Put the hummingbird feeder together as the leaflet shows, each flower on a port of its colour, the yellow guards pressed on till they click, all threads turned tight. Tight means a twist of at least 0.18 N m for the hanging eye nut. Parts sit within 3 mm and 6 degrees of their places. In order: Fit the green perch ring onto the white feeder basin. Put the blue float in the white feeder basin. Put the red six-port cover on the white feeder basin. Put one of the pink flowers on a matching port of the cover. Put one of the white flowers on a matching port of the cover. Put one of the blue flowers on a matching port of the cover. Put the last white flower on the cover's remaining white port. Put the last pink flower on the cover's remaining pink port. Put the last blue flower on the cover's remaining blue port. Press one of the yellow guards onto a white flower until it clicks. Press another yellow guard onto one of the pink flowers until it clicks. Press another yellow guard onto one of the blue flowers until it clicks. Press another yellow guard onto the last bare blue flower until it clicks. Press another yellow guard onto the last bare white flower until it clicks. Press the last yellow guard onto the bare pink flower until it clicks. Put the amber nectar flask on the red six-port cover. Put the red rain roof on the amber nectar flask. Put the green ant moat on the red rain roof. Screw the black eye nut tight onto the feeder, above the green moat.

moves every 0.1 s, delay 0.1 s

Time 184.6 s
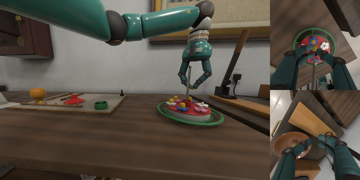C510 R629495322487592538446461575015t500483645i512516647m488516647e618442227 L555508333499600500562500421004t500511645i512487647m488492645e481462329 E531510

L506515481500524500500t500494498i500508497m500502499
L504512485499518500500
L502508490499512500500t500495499i500507498m500501500
L501504494500508500500t500496499i500506498m500499501
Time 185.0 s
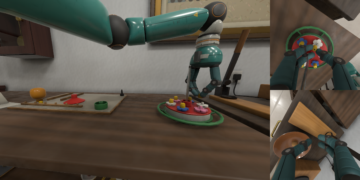C510 R629495322487592538446461575015t500483645i512516647m488516647e618442227 L557514325499600500533500406003t500510645i512487647m488493645e483466329 E531510

L500502497500504500500t500497499
L500502498500502500500t500498499i500505498m500498501
Lt500499499
Li500504498m500498500
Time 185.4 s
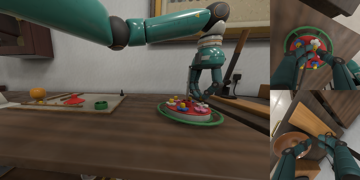C510 R629495322487592538446461575015t500483645i512516647m488516647e618442227 L557515324499600500527500404004t500511646i512487647m488492646e483466328 E531510

Lt500499499m500498500
Li500503499
Lt500495499i500505499m500501500
L501502501501500500500t500492497i500507498m500504499
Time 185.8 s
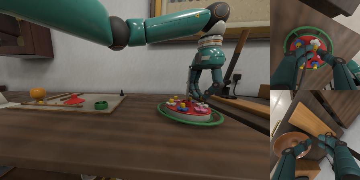C510 R629495322487592538446461575015t500483645i512516647m488516647e618442227 L557515324499600500527500404006t500512646i512487647m488490646e483466328 E531510

L502504501t500491497i500508497
L502505500501500499500t500494497i500508497
L501504500t500497499i500507498m500499500
L500504500t500498499i500506498
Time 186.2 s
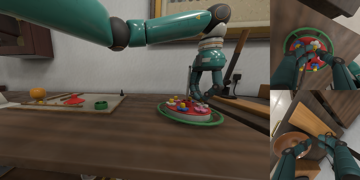C510 R629495322487592538446461575015t500483645i512516647m488516647e618442227 L558516324500600501527501404002t500510645i512487647m488494645e484467328 E531510

L500504500t500499500i500505498m500498501
L500504500m500498501
L500504500t500499500i500504499m500498501
L500503500
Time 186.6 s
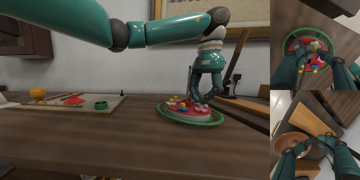C510 R629495322487592538446461575015t500483645i512516647m488516647e618442227 L558518324500600501527501404005t500511646i512487647m488491646e483468328 E531510

L500503500i500503499
L500504500m500499500
L500504500
L500505500
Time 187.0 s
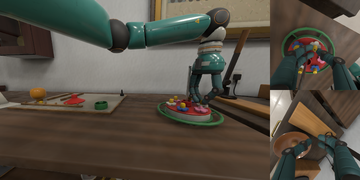C510 R629495322487592538446461575015t500483645i512516647m488516647e618442227 L558519324500600501527501404006t500511646i512487647m488490646e483468328 E531510

L500506500
L500506500
L500506500
L500506500t500498499i500504499m500501500
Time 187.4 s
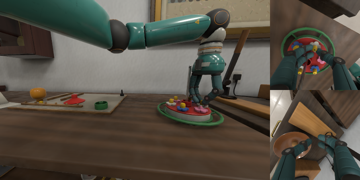C510 R629495322487592538446461575015t500483645i512516647m488516647e618442227 L558519324500600502527501404006t500511646i512487647m488490646e483469329 E531510

hold
Lt500497499i500505499
Lt500496499i500506499m500502500
Lt500495498i500507498m500502499
L501502501
L502499501
L502497501t500496499i500506498
L501496501i500507498
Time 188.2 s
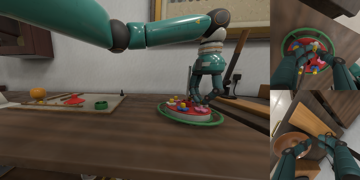C510 R629495322487592538446461575015t500483645i512516647m488516647e618442227 L558519324500600501527501404004t500511645i512487647m488493645e484469328 E531510

hold
L500497500
Lt500497499i500506499m500499501
Lt500498499i500505499m500498501
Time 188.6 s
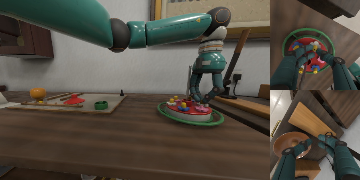C510 R629495322487592538446461575015t500483645i512516647m488516647e618442227 L558518324500600501527501404004t500511646i512487647m488493645e484468328 E531510

hold
Lt500498499i500504498
Lt500499499i500503498
L501502500t500499500i500501500
L501503500t500501500i500499500
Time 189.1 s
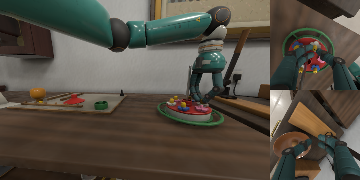C510 R629495322487592538446461575015t500483645i512516647m488516647e618442227 L558518324500600501527501404005t500511646i512487647m488491646e484468328 E531510

Lt500502500i500498500m500498500
Lt500504500i500496500m500496500
Lt500505500i500495500m500495500
Lt500505500i500497500m500494500
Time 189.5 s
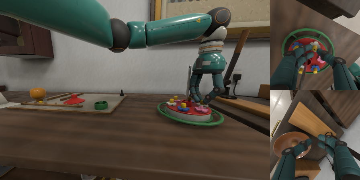C510 R629495322487592538446461575015t500483645i512516647m488516647e618442227 L559518324500600501527501404009t500513646i512485647m488490646e484468328 E531510

Li500499500
L500499500i500501500
L500493501500499500500i500501499m500498501
L500485503500496500500i500501499
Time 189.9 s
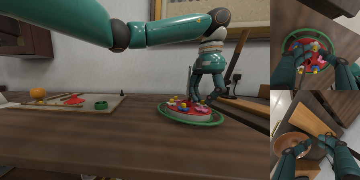C510 R629495322487592538446461575015t500483645i512516647m488516647e618442227 L558518324500600501527501404018t500518646i512482647m488484646e484468328 E531510

L498482510500489501500
L496484516500481501500
L492486519500475500500
L486489520500471500500
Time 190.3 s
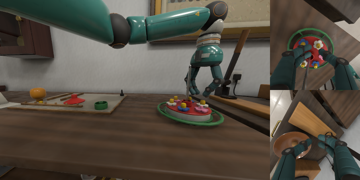C510 R629495322487592538446461575015t500483645i512516647m488516647e618442227 L558512328499600501542502409018t500518646i512483647m488483647e484464328 E531510

L479492519500469500500
L474495517500469500500
L470498514500469500500
L466499512500469500500
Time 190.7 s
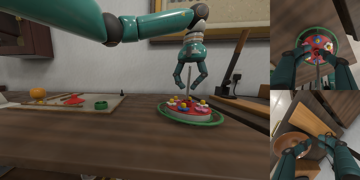C510 R629495322487592538446461575015t500483645i512516647m488516647e618442227 L549508336499600500578501437018t500518646i512483647m488483647e476463331 E531510

L464500511500469500500
L463501510499469501500
L461501508499468501500
L459502507500468500500
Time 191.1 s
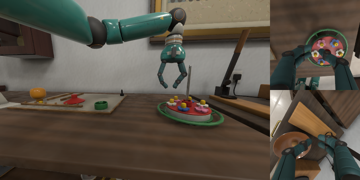C510 R629495322487592538446461575015t500483645i512516647m488516647e618442227 L534508341499600500598501479018t500518646i512483647m488483647e461463335 E531510

L458502506500469500500
L458502506500469500500
L458502505500469501500
L457502505499469501500
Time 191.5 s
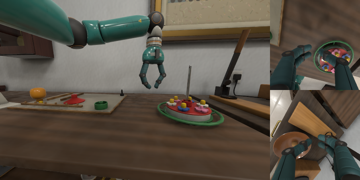C510 R629495322487592538446461575015t500483645i512516647m488516647e618442227 L516509344500600500596500526018t500518646i512483647m488483647e442463336 E531510

L456502504499469500500e456491490
L456503504500469500500
L456503503500469501500
L455503503500468501500
